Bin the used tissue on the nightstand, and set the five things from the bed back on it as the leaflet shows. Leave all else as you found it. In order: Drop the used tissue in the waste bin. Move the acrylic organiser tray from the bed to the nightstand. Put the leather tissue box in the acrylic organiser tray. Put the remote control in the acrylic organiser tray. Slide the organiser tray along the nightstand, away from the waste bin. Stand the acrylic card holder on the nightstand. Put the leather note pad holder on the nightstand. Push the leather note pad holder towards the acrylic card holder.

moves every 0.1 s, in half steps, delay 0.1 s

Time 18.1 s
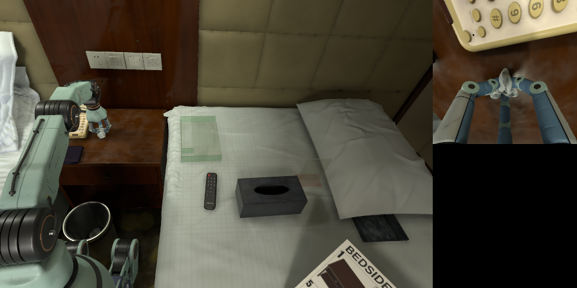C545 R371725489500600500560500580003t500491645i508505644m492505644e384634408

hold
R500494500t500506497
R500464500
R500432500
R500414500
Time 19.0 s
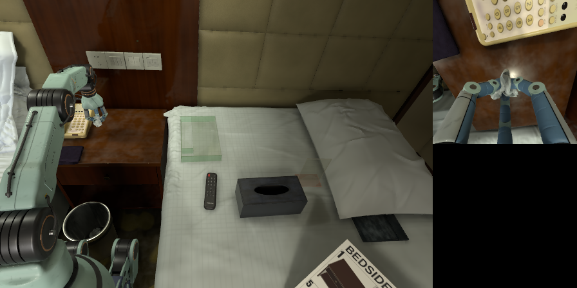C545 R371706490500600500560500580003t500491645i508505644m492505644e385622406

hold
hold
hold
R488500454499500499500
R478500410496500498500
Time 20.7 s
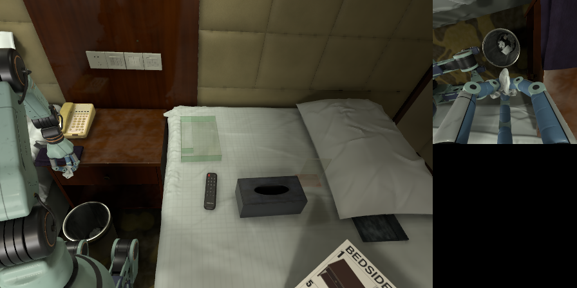C545 R362718415507599485560508580003t500491645i508505644m492505644e378583384

R504576459
R503584465497500500500
R502592472497500500500
R501602477
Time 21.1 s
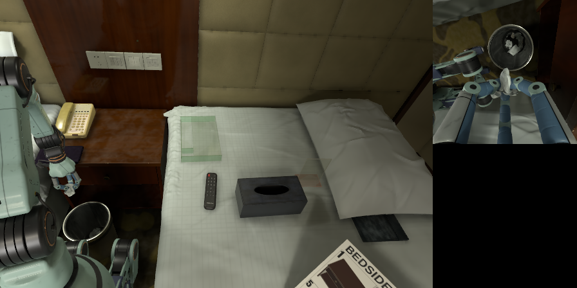C545 R363736406508598482560510580003t500491645i508505644m492505644e374595392

R502608485
R502608490500500500500
R503604495
R502596496
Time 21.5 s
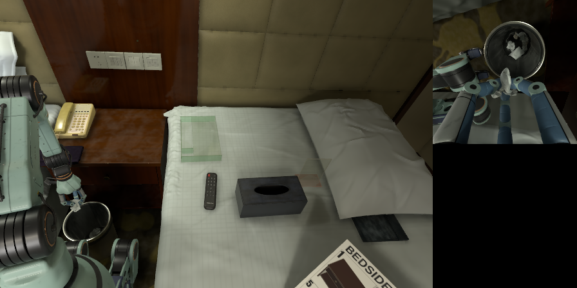C545 R363760403508598480560511579003t500491645i508505644m492505644e370616401

R502594496
R502590496
R501556499
hold
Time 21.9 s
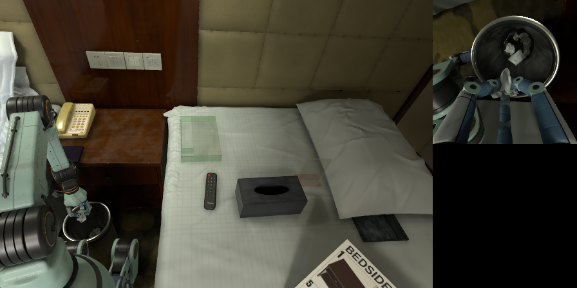C545 R364780402508598480560511579003t500491645i508505644m492505644e369633404

R500500500
hold
hold
hold
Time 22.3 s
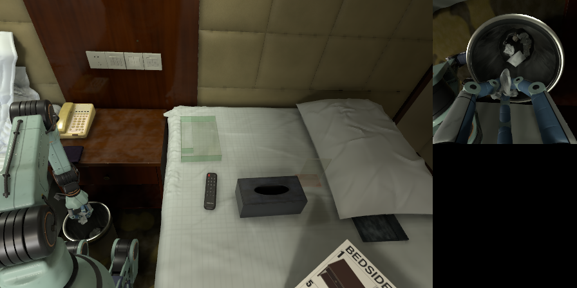C545 R364780402508598481560511579003t500491645i508505644m492505644e369633404

hold
R500498500
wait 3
Rt500502499i496497498m504497498
Rt500478507i517509507m483509507
Rt500441505i547527506m451528506
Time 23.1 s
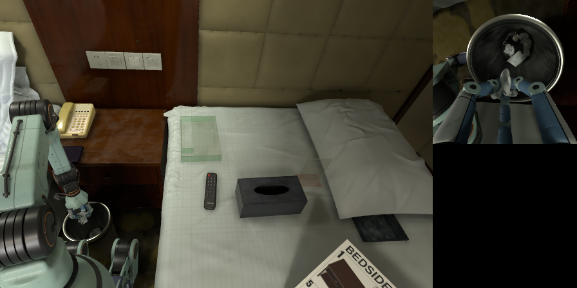C545 R364780402508598481560511579008t500487647i510506645m490506645e369632404

Rt500413487i578545490m424544491
Rt500430480i568540481m431540480
Rt500459480i540523482
Rt500482487i520512485m480512485
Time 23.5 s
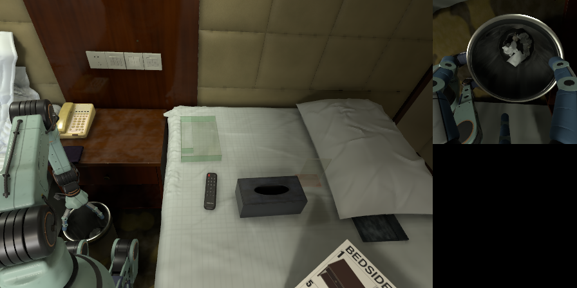C545 R364780402508598481560511579142t500400635i586550637m412551636e369632404

hold
hold
hold
Ri501500499
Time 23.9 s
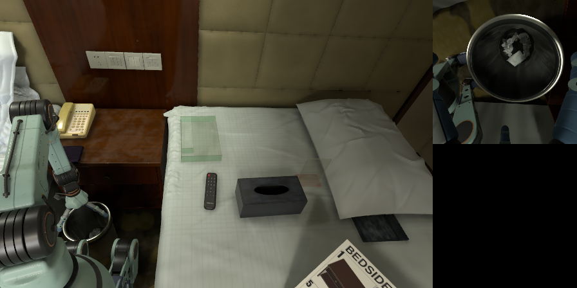C545 R364780402508598481560511579142t500391627i595555629m405555629e369632404

hold
hold
Rm500500499
hold
hold
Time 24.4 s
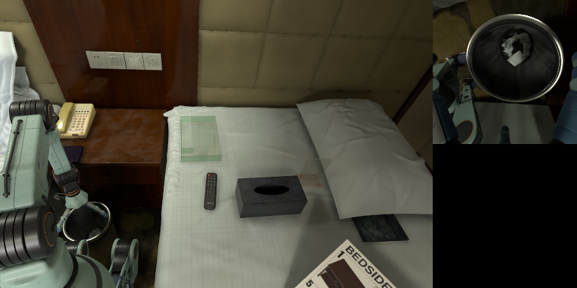C545 R364780402508598481560511579142t500391627i596555629m405555629e369632404

E498499
E484495
E458487
E425477
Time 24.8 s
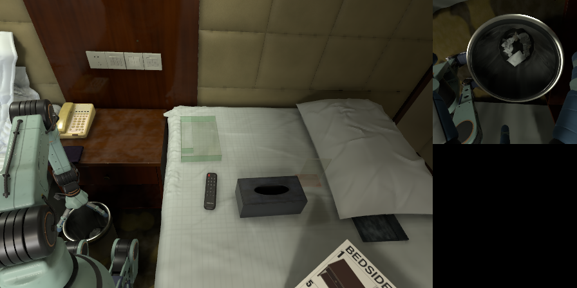C545 R364780402508598481560511579142t500391627i596555629m406555630e369632404

E394468
E371460
E358456
E357456
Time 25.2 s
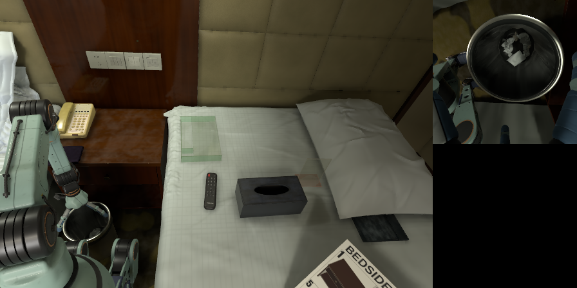C545 R364780402508598481560511579142t500391627i596555629m406555630e369632404

E368459
E390466
E420475
hold
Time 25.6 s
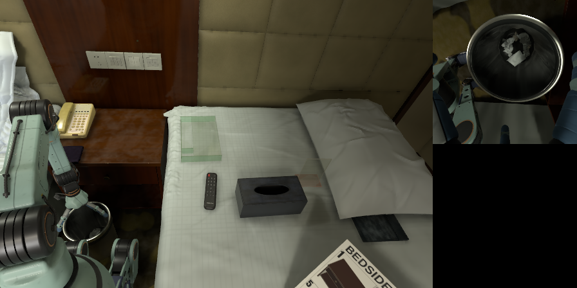C545 R364780402508598481560511579142t500391627i596555629m406555630e369632404

hold
hold
hold
hold
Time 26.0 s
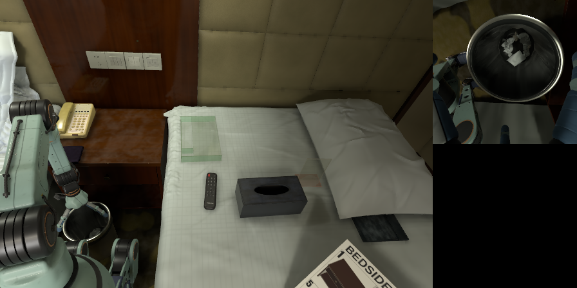C545 R364780402508598481560511579142t500391627i596555629m406555630e369632404

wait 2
E503501
E520505
E549512
E583520
E613527
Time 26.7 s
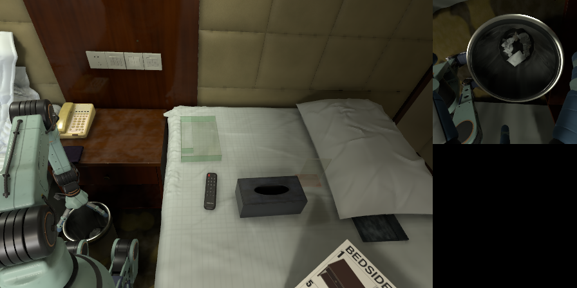C545 R364780402508598481560511579142t500391627i596555629m406555630e369632404

E634531
E643533
E640532
E623529
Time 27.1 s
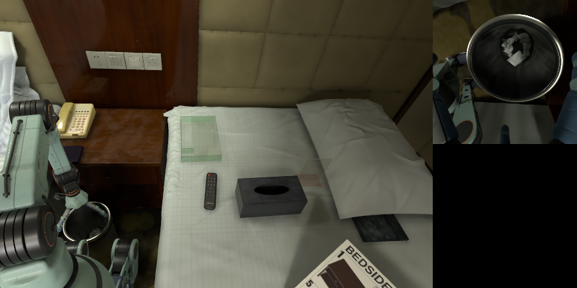C545 R364780402508598481560511579142t500391627i596555629m406555630e369632404

E595522
E560514
hold
hold
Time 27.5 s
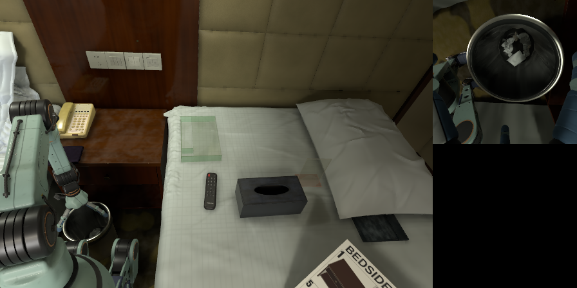C545 R364780402508598481560511579142t500391627i596555629m406555630e369632404

hold
hold
hold
hold
R500446500
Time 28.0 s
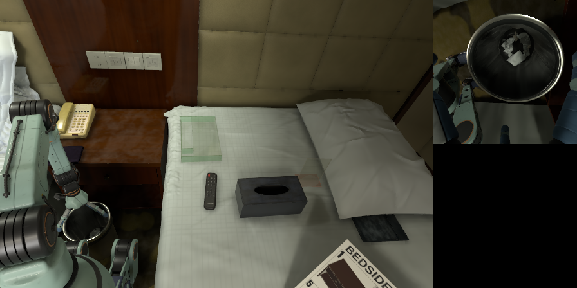C545 R364780402508598481560511579142t500391627i596555629m406555630e369632404

R500392500
R500372500
R501376499
R503376500
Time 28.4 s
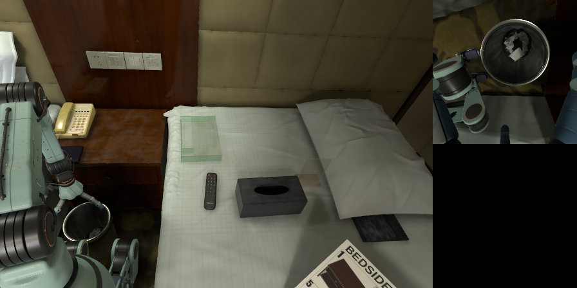C545 R364755402508598482560510580142t500391627i596555629m406555630e371608398

R507376504499498499500t500505504i495497503m505497503
R515380510499496501500
R525382514499494501500i495497503m505497503
R538386519500490503500t500506505i495497503m503498502
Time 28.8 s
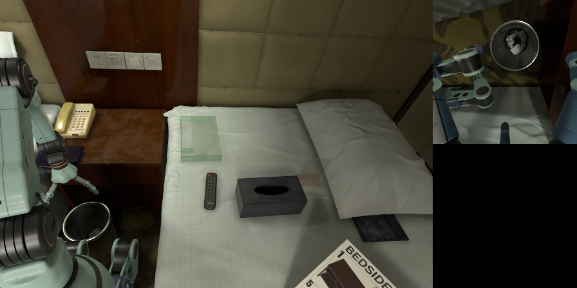C545 R367728404507598482557511581142t500395631i589551633m412551634e378586386

R547390524500488503500
R552400530501488501500t500501500i498499501m502499501
R556414531501486501500t500503502i494497504m506496505
R563430533501486504500t500499500i500501500m500499500
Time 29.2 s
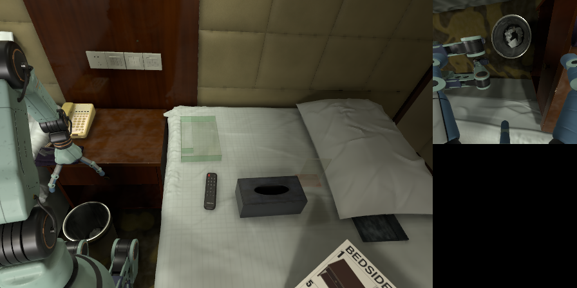C545 R380704411506599485547511587142t500400634i584549636m416549637e388572374

R572440539501486504500t500503502i497498502m503498502
R583450544503486503500t500501501i502501499m498501498
R592460547504484501500
R603470553503484503500
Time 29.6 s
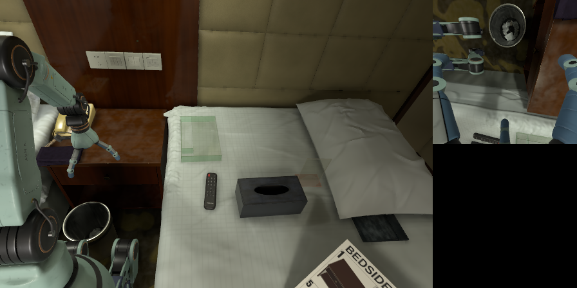C545 R396695420505599488538510592142t500401635i585549636m415549636e396567369

R611480556503484503500
R621490560504482501500
R625496562504482501500
R627500560504482501500
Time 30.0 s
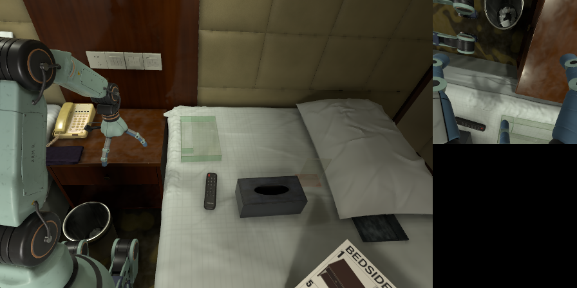C545 R426692435503600491524508597142t500401635i585549636m415549635e405572375

R623500556504484501500
R621500552504484501500
R620502547504484501500
R616502543504484501500
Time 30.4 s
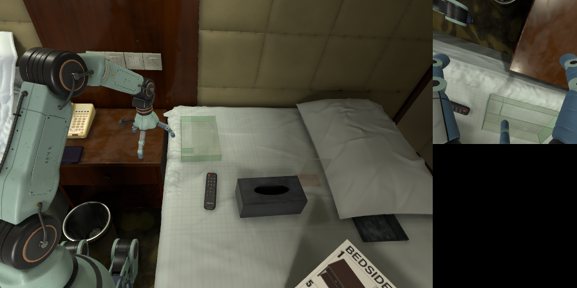C545 R450691445502600493513506599142t500401635i585549636m415549635e418581382

R613502537504484501500
R609502533506486500500
R609502530506486500500
R613500529504486501500
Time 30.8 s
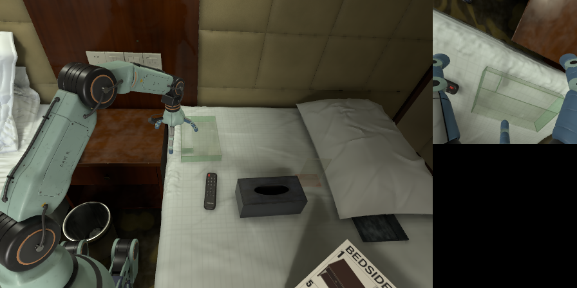C545 R474691452501600497501503600142t500401635i585549636m415549635e431593387

R616502529504486501500
R612510528506486500500
R596520523504488499500
R562542515503492500500
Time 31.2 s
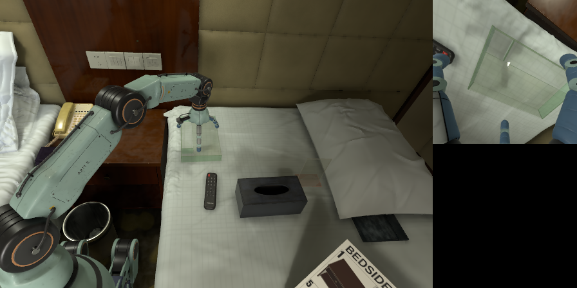C545 R498694458500600499491501600142t500401635i585549636m415549635e447614391

R525556509
R507538504
hold
hold
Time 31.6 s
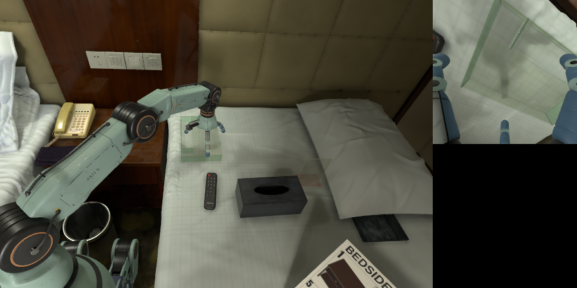C545 R502702459499600500489500599142t500401635i585549636m415549635e450622391

hold
R501524501
R504546501501500499500
R506548503
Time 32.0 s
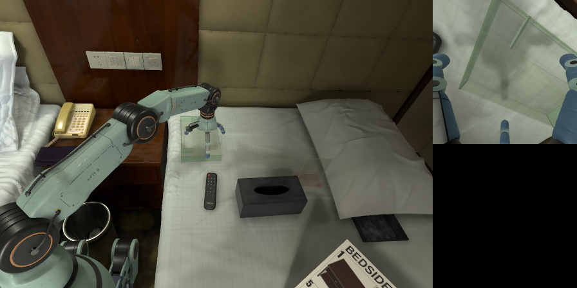C545 R502707459500600500489500599142t500401635i585549636m415549635e450624392

R503536500
R500520500
R500506500
hold
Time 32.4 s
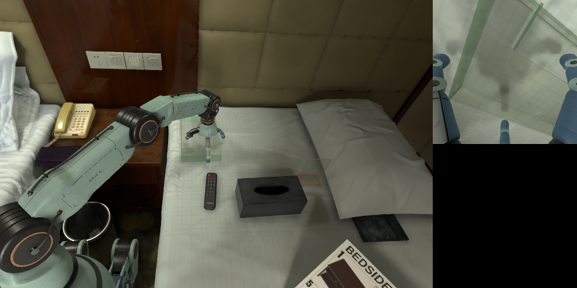C545 R503712459500600500489500599142t500401635i585549636m415549635e450627392

hold
Rt500506504i495497504m504498504
Rt500512508i490494508m509495508
Rt500511508i490494508
Rt500510506i490494507m510494507
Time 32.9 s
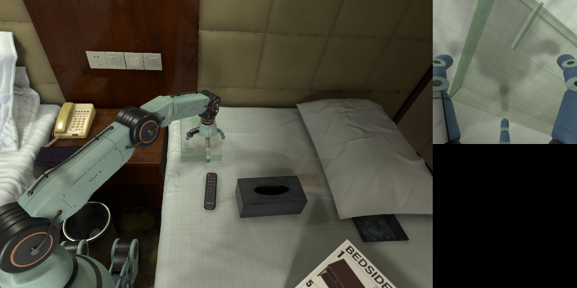C545 R503711459500600500489500599142t500409641i580546641m419546640e450627392

Rt500509505i490494505m511494506
Rt500508503i490494503m510494504
Rt500498499i492495501m509495502
Rt500499499i494497503m508496503
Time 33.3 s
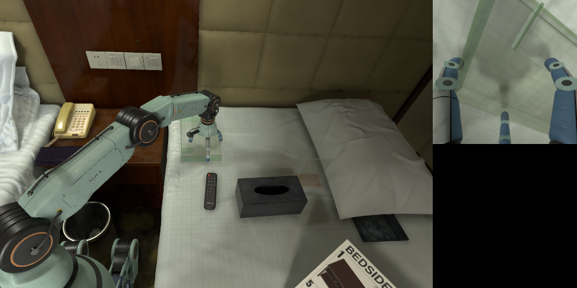C545 R503711459500600500489500599142t500418646i568539646m430540646e450627392

Rt500512503i480489506m521488506
Rt500526506i465481505m536480506
Rt500529506i459478503m542477504
hold
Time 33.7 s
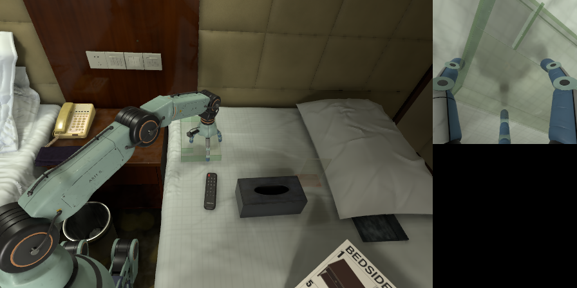C545 R503711459500600501489499599138t500420646i565535648m432538647e450627392

R500498500i462483502m542476503
R500482500t500526505i462484502
R500460500i463485503
R500432500t500521503i463487502m541481503
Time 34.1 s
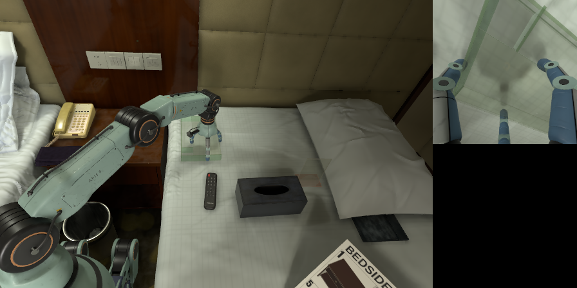C545 R503709459500600500489500599133t500424648i563532648m432535647e450625392

R501416501t500519504i465489503m539483504
R500442500t500517503i467490503m538484504
R500478500t500515503i469492503m536485504
Rt499514503i470493503m534486505
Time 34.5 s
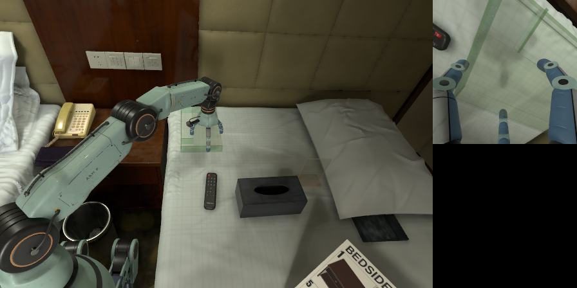C545 R503696459501600500489500599133t500425648i564533648m432535647e449620391

Rt499513503i471494504m533487505
R499496499501496501500t499512503i473495504m532488505
R490496493501470501500t499511503
R479496487503442503500t499512503i471493503m533488505
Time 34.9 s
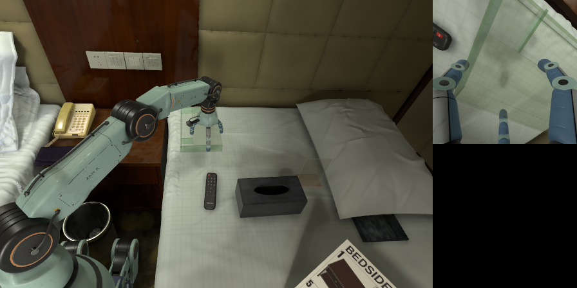C545 R502697458500600499485501599134t500425648i564535648m431536647e449618391

R473494484503428503500t499513503i469492503m535487505
R475496483503428503500t499514503i467491503m538486504
R475496483503428503500t499514503
R473496481501428501500t499514503
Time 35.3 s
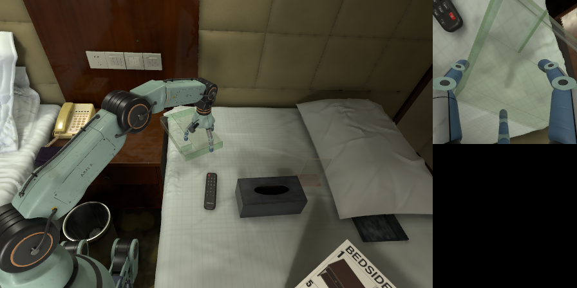C545 R497697455500600500437500578134t500425648i564534648m431536647e444608389

R472496483501428501500t499513503
R472496483501426504500
R472496480501418504500t499513503i467492503m538487505
R470498479500410503500t499513503
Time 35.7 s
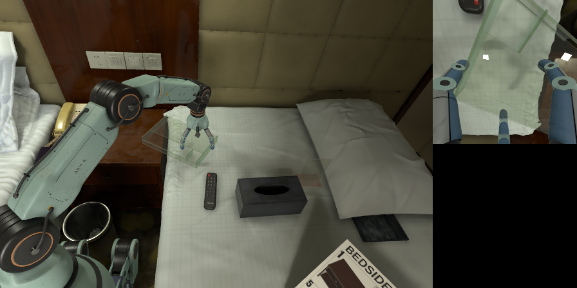C545 R491696451499600500405499531134t500425648i564534648m431536647e440600387

R472500483500416503500t499513503
R476504487500424503500t499512502i466492502m539487504
R484510493500440503500t498512502
R490514499499454504500t498512502m540486504
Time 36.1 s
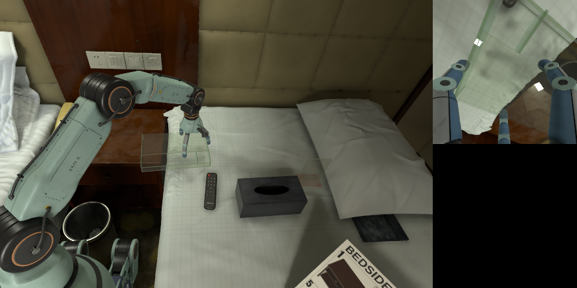C545 R485698448499600500406500466134t500425648i563534648m431536647e437596386

R497518506499470504500t498511503i467493503m539487505
R504524513499484504500t498510503i468494503m538488505
R510534518497492503500t498509502i469495503m537489504
R514540523t498509502m537489505
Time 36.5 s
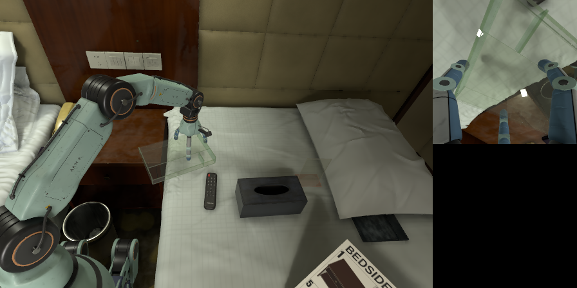C545 R485703450498600499413498451134t500425648i564534648m431536647e439602389

R511538517t498510502i468494503m538488504
R506528509t498509502
R501512501t498509502i468495503
R500504500500500500500t498506502i478491504m529491505
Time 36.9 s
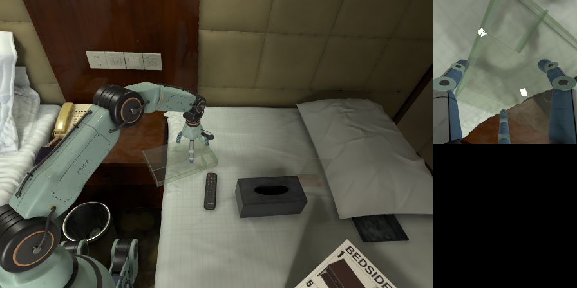C545 R487711453498600499413498451134t500425648i564535648m431536647e441608391

Rt499502501i492499502m509497503
Rt500499500i500501500m499501500
Rt500498500i501502500m497502500
Rt500496500i503503500m496502499
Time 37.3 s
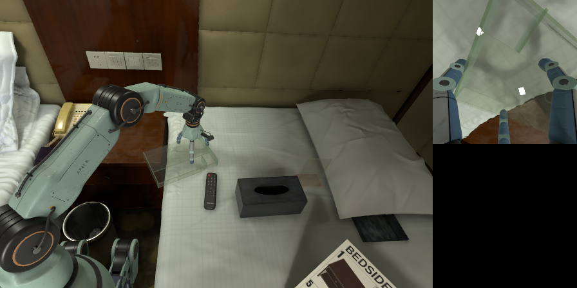C545 R487711453499600500413499451139t500423647i566535648m429537646e441608391

Rt500486494i512510494m490508493
Rt500484492i514511492m490509492
Rt500489494i510508494m494507495
Rt500498498i504503497m500502499
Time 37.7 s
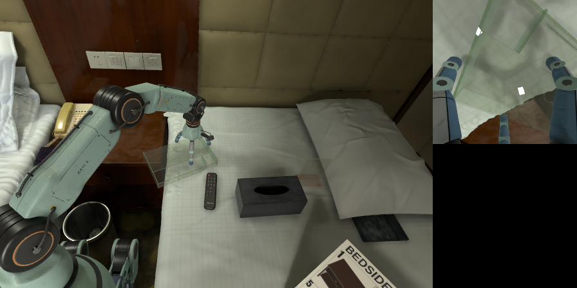C545 R487711453498600499413498451142t500408641i578544642m419545640e441608391

hold
Ri499500500m502499501
hold
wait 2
R500476500t500499500i501500500m499500500
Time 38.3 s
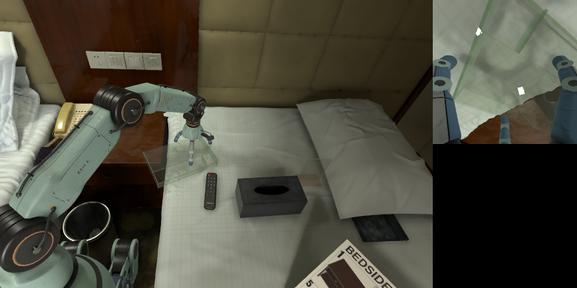C545 R487711453498600499413498451142t500408641i579546641m421546641e441609391

R500452500
R501440499
R497440497501500496500t500507504i494496504m506497504
R475446486507502484500t500514506i488493506m512494506
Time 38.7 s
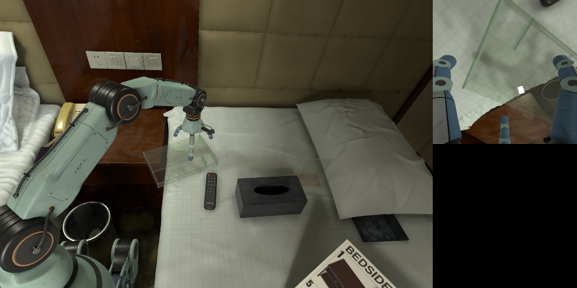C545 R487699453499600500413499451142t500409641i579545642m421545641e439601389

R448452470514504472500i488493505m512494505
R428456459519502465500t500508503i490495503m509495503
R421462454520500463500t500503501i488493501m511493501
R425472456517500466500t500503500i489494500m511493500
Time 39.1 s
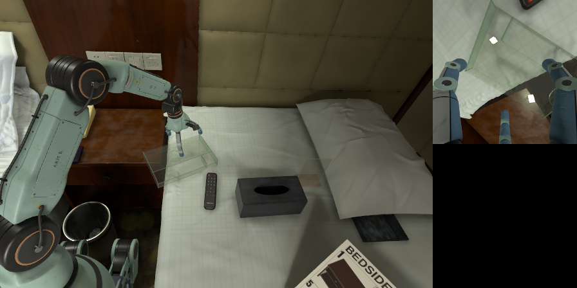C545 R474689445524596513415528455136t500422647i565537647m434538647e421577377

R435482463514500472500t500505500i490494500m511494500
R448490470510500479500t500510500i490495500m510494500
R456492473507500482500t500510500i490494500m511494500
R463494477509502483500t500509500i496498500m505497500
